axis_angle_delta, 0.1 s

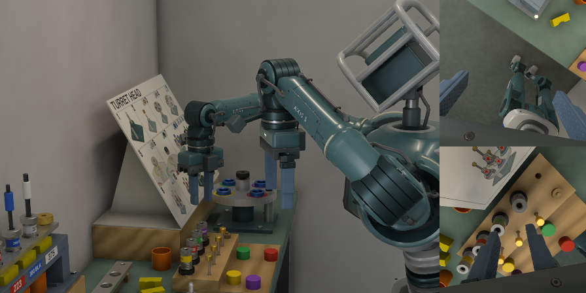R 511 -85 1146, 0 0 -100, -58 -81 0, 34. L 279 320 1293, -1 0 -100, 34 -94 0, 110. Base. Camera 152 1551 1670, 18 -96 -23, -98 -18 -1

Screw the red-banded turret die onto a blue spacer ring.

right position: 0.2 5.3 -0.4; rotation: 0.73 -0.67 0.13 0.2
left position: 0.0 0.0 0.0
base: 0.0 0.0 0.0
